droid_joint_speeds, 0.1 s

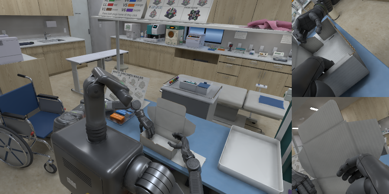R joints 15 31 -24 102 105 -21 -11, 497 -75 92, 18 94 -29, 89 -3 45, 44, tips 15 17 124, 21 76 126, 4 76 126, -12 77 122, -25 80 109. L joints 74 38 -81 79 111 -64 -65, 498 121 25, 2 -3 -100, 10 99 -3, 40, tips 15 -24 124, 21 -80 125, 4 -77 125, -13 -76 121, -27 -89 109. Torso joints 306. Base. Camera -287 -373 788, 75 48 -45, 56 -83 4

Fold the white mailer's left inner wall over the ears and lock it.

[-0.01, -0.01, 0.01, -0.01, 0.01, -0.01, -0.02, 0.54, 0.000, 0.000, 0.000, 0.000, 0.000, 0.000, 0.000, 0.000, 0.000, 0.000, 0.000, 0.000, 0.000, 0.000, 0.000, -0.07, 0.32, -0.01, 0.59, -0.45, 0.66, 0.09, 0.59, 0.000, 0.000, 0.000, 0.000, 0.027, 0.006, 0.000, 0.000, 0.000, 0.000, 0.000, 0.000, 0.000, 0.000, 0.000, 0.002, 0.000, 0.000, 0.00]
